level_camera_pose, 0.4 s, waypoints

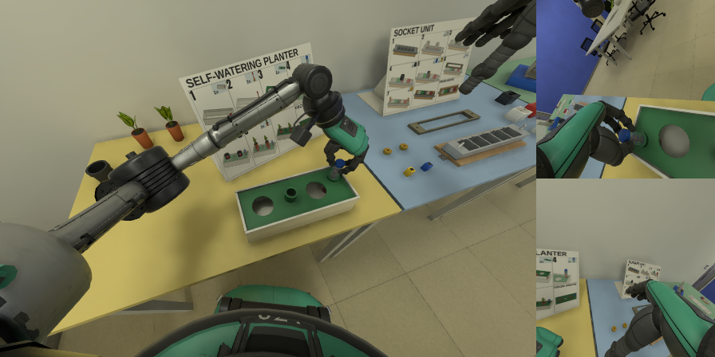R 305 116 309, -15 94 31, 35 -24 91, 96, tips 15 -12 123, 21 106 124, 4 106 125, -13 107 122, -28 104 102. L 172 347 294, 6 99 15, -91 -1 40, 10, tips 14 -34 124, 27 -59 125, 2 -59 125, -10 -43 56, -22 -42 51. Base. Head 5 46. Camera 469, -1 81 59, 100 1 0
R576529327485594531535476591096t500500500i500500500m500500500r500500500l500500500 L543587323506599515409499540010t500500500i500500500m500500500r500500500l500500500 B500500500 E500500

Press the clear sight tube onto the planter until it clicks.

L543587323506599515409499541000t500495499i499503499m501503499 B500501500
